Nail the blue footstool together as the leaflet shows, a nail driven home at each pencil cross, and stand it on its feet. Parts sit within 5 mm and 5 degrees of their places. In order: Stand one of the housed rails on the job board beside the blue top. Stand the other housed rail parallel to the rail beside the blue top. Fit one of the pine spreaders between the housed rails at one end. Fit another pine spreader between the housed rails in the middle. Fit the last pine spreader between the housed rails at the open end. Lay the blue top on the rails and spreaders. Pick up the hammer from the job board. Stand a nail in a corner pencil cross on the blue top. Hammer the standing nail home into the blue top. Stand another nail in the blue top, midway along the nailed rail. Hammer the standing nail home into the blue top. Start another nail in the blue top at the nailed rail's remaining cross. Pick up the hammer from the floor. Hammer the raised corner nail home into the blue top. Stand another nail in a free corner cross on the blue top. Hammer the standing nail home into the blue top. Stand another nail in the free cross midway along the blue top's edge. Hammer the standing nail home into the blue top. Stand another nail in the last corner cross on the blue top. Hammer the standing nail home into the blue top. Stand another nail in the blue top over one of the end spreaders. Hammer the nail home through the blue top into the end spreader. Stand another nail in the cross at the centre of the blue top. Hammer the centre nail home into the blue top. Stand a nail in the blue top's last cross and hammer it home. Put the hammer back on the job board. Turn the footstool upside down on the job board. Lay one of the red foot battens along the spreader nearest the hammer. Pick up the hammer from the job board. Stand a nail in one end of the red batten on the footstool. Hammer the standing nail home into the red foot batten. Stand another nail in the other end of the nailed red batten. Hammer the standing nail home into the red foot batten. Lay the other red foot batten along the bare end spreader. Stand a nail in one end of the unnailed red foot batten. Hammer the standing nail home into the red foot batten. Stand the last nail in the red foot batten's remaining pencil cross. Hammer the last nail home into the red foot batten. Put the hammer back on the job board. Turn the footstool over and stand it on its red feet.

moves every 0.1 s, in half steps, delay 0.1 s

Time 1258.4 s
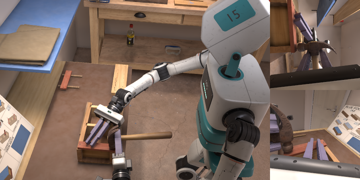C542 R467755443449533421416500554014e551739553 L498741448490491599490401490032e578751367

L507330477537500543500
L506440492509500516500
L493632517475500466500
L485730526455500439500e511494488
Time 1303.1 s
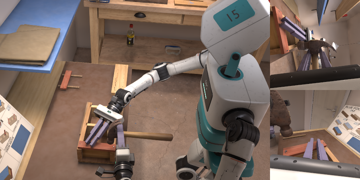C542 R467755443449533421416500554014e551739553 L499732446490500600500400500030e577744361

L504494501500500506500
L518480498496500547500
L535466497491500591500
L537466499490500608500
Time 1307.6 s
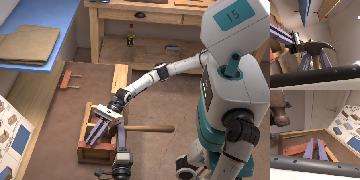C542 R467755443449533421416500554014e551739553 L499726446492477597507403477031e577752368

L497548505492500488500e505500496
L509358482526498542500e493500504
L505332477537500543500e487504512
L506442492511502515500e492498502
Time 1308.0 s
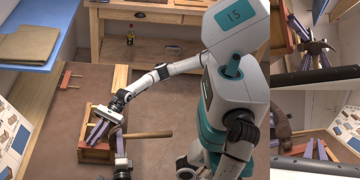C542 R466755443449533421416500554014e551739553 L498725446493475596508403475031e576752368

L493630517475500466500e513498489
L485728526453500439500e513494488
L499548503492500488500e506500498
L507358481527498540500e494502506
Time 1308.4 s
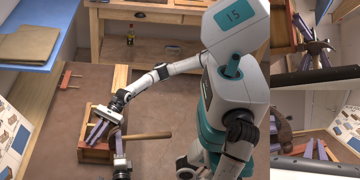C542 R467755443449533421416499554014e551739553 L497743448490489599491401488031e578752367

L505330477537500543500
L508442493509500516500
L493632517475500466500
L485728526455500439500e511494488
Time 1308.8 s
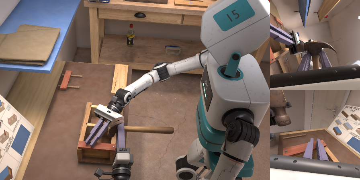C542 R467755443449533421416500554014e551739553 L499726446492477597508403477031e577752368

L497546503492500488500e505498494
L509358481526498542500e494504506
L505330477537500543500e488506514
L506440492511502513500e492496502
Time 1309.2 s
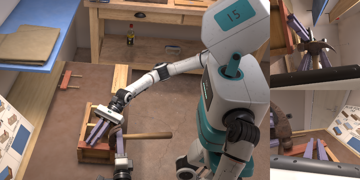C542 R466755443449533421416500554014e551739553 L498725446493475596509403475031e576752368

L493632517476500464500e513498489
L485730526455498439500e513496488
L497548505492500488500e506502498
L507358481526498542500e492504509
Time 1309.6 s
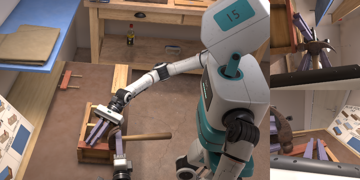C542 R467755443449533421416499554014e551739553 L497743448489489599491401488031e578751367

L505330477537500545500
L508440491511502515500
L495632516474500464500
L485730526453500439500e512494486
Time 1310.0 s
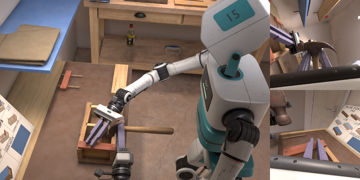C542 R467755443449533421416500554014e551739553 L499726446493476597507403477031e577752368

L497548505492500488500e505498494
L507358481527498540500e494502506
L505330477537500543500e487506512
L506442492509500516500e492498502
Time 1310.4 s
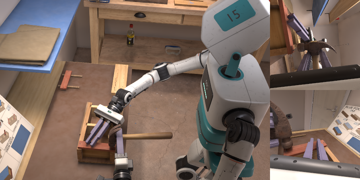C542 R466755443449533421416500554014e551739553 L498725446493474596508404475031e576752368

L493632517475500466500e513498489
L485730526455500439500e511494488
L499548504492500488500e506500498
L509358482526498542500e494504508
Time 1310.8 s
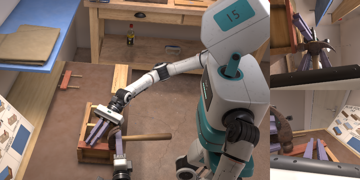C542 R467755443449533421416499554014e551739553 L497743448490489599491401488031e578751367

L505332477537500543500
L506442492511502513500
L493632517476500464500
L485728526455500439500e512494486
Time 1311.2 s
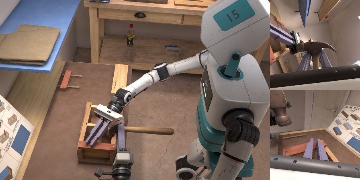C542 R467755443449533421416500554014e551739553 L499726446493477597507403477031e577752368

L497546503492500488500e505496494
L507364481521498540500e494496500
L505372484505500530500
L508490498461500498500
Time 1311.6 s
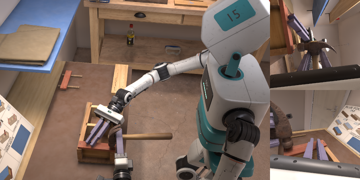C542 R466755443449533421416500554014e551739553 L498726446492479597506402479031e576749365

L503540501466498486500
hold
L500500500498500501500
hold
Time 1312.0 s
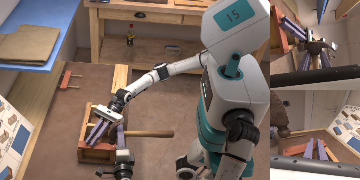C542 R467755443449533421416500554014e551739553 L499732446491499600500400499031e577744360

L500490500505500503500
L499456498532502509500
L500426494555504514500
L500444494541502510500
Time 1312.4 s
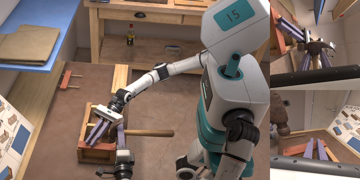C542 R467755443449533421416500554014e551739553 L499726446492484598505401484031e577750366

L498500501512500498500e503522524
L491630518475500466500
L486736530451500438500
L496584508485500478500
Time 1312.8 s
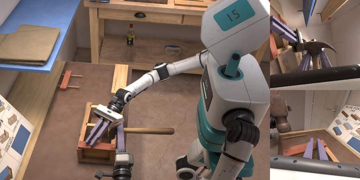C542 R467755443449533421416500554014e551739553 L498740448490487599490401486031e578753369

L507372483524498536500
L507330477537500543500e485506513
L508406487
L495598512481500474500
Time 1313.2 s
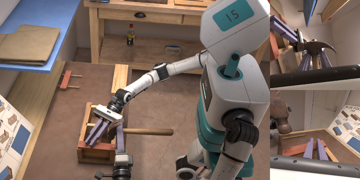C542 R467755443449533421416500554014e551739553 L499722446493473596506404474031e577754370

L484736528453500437500
L493598511481500474500e506496492
L505368484524498536500e491500505
L509330476535500545500e485504513
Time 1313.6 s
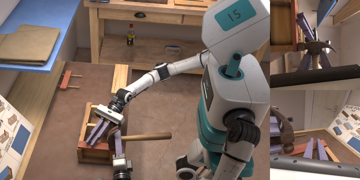C542 R467755443449533421416500554014e551739553 L498741448490486599490402485031e578754370

L508406487e489496504
L495598512479500473500e510494486
L483736526452500435500e513492481
L494596508483500474500
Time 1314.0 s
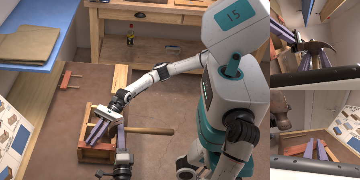C542 R467755443449533421416500554014e551739553 L498739448490486598491402485030e578753368

L507368483525498538500
L509330481533500546500
L507406487
L495598512479502473500e510492484
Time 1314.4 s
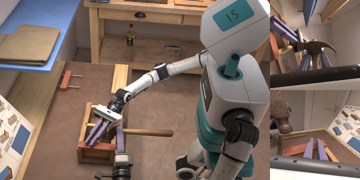C542 R467755443449533421416500554014e551739553 L499722446493473596507404473031e577754371

L483734526453500437500e514488477
L494596508483500474500e510496491
L507368483525498538500e494504508
L510330480533500546500e487506512
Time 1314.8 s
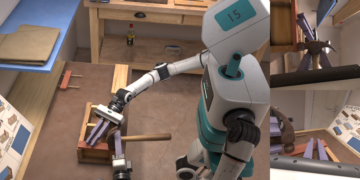C542 R467755443449533421416500554014e551740553 L498741448490486598490402485031e578754370

L508406487515500522500
L495596512479500473500
L483736526451500438500e513490481
L495596510481500474500
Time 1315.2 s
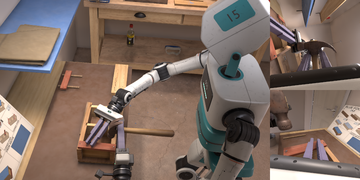C542 R467755443449533421416500554014e551739553 L498739448490486598491402485030e578753368

L507366483524498536500
L508330479535500545500
L507406487516500524500
L496598514479500473500e511490482
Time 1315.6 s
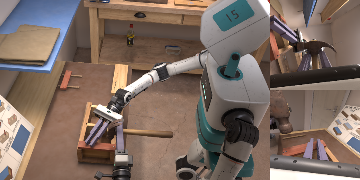C542 R467755443449533421416500554014e551739553 L499722446493472596506404472030e577754371

L485734526450500436500e515486474
L494598508481500474500e508498491
L505368484525498538500e492504509
L510330478533500546500e487504512
